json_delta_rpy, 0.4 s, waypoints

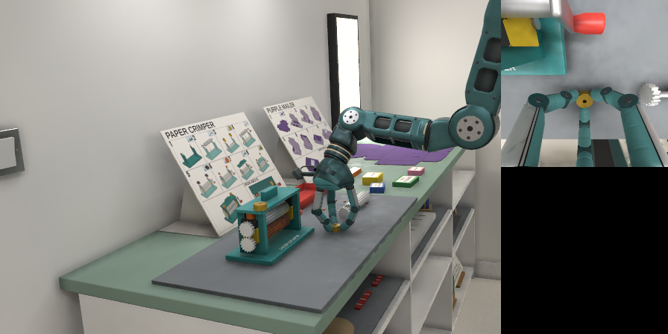R 438 -131 886, 0 0 -100, -84 -55 0, 22, tips 0 -19 151, 17 10 152, -17 10 151. Base. Camera 560 1089 1277, 6 -98 -19, -100 -4 -7

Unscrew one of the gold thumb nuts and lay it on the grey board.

{"arm": {"position": {"x": -0.2, "y": 0.6, "z": -1.6}, "grip": 0.05, "thumb": {"thumb_x": 0.0, "thumb_y": 6.6, "thumb_z": -2.8}, "index": {"index_x": -13.0, "index_y": -6.0, "index_z": -6.0}, "middle": {"middle_x": 12.0, "middle_y": -5.0, "middle_z": -5.2}}}
